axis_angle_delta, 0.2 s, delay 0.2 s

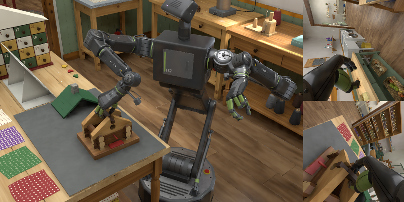R 484 -208 165, -21 -34 -92, 83 -56 1, 27, tips 14 24 124, 24 66 126, 6 66 126, -10 43 56, -22 42 51. L 444 396 310, 35 61 -71, -86 50 0, 35, tips 15 -22 124, 24 -72 126, 6 -72 125, -10 -40 66, -21 -39 59. Base. Camera 1560 492 1049, -77 -34 -54, -40 92 0

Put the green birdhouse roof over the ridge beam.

right position: 0.0 0.0 0.3; rotation: -0.50 -0.85 0.15 0.1; gripper: 3.6; thumb: 0.1 -0.3 0.0; index: 0.0 0.7 0.0; middle: 0.0 0.6 0.0; ring: 0.0 -0.3 0.7; little: 0.1 -0.3 0.6
left position: 0.0 0.0 0.0; gripper: 3.5; thumb: 0.0 0.0 0.0; middle: 0.1 -0.1 0.0; ring: 0.0 0.0 0.0; little: 0.0 0.0 0.0
base: 0.0 0.0 0.0
